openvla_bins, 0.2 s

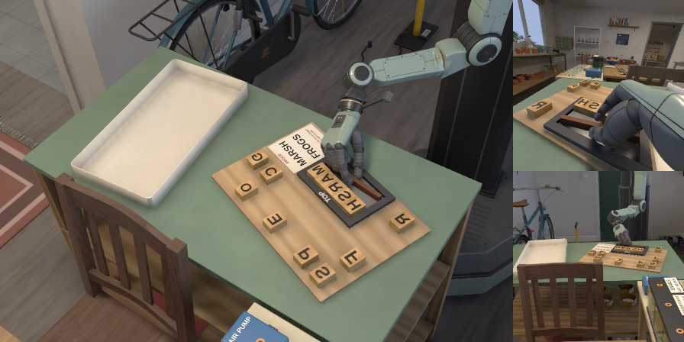R 248 11 1701, 27 94 22, -74 34 -58, 7, tips 19 38 149, 21 73 150, 8 54 77, -13 51 69. Camera 2130, -6 -66 -75

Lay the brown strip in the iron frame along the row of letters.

130 127 126 107 106 151 16 128 128 128 128 128 128 128 127 130 128 128 131
